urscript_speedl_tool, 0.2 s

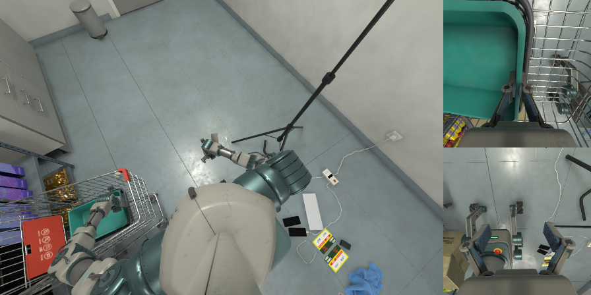R -72 1128 361, 1 100 0, 83 -1 56, 96. L -598 1095 42, -12 99 -6, 90 13 42, 2. Base. Head -34 69. Camera 1688, 0 93 36, 100 0 0

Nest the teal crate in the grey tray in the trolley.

speedl(in_tool([0.000, 0.000, 0.000, 0.00, 0.00, 0.00]), a=5) # right
rq_move(0) # right
speedl(in_tool([-0.003, 0.000, 0.004, -0.04, 0.00, 0.00]), a=5) # left
rq_move(208) # left
set_base([0.000, 0.000, 0.00])
set_head([0.00, 0.00])
